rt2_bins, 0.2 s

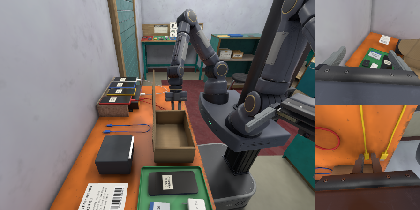R 367 21 16, 4 45 -89, -99 10 0, 19. L 303 474 277, 91 25 -33, 25 -97 -5, 110. Base. Camera 549 621 487, -11 -83 -55, -99 14 -1

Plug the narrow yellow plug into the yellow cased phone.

0 128 128 128 128 128 128 255 128 128 128 128 128 128 0 128 128 128
